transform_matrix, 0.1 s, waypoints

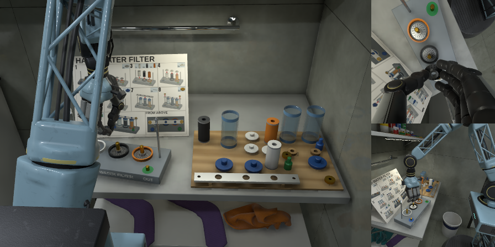R 628 86 142, -4 3 -100, -81 58 5, 24, tips 0 -21 174, 30 16 176, 0 27 179, -30 16 176. Base. Camera -258 -245 780, 81 7 -58, 6 -100 -3
matrix: -0.585 -0.810 -0.041 0.628 -0.811 0.584 0.031 0.086 -0.001 0.051 -0.999 0.142; gripper: 0.024; thumb: 0.000 -0.021 0.174; index: 0.030 0.016 0.176; middle: 0.000 0.027 0.179; ring: -0.030 0.016 0.176
base: 0.000 0.000 0.000

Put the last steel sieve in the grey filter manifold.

matrix: -0.420 -0.906 -0.047 0.635 -0.908 0.419 0.026 0.135 -0.004 0.053 -0.999 0.110; gripper: 0.010; thumb: 0.000 -0.013 0.171; middle: 0.000 0.017 0.176
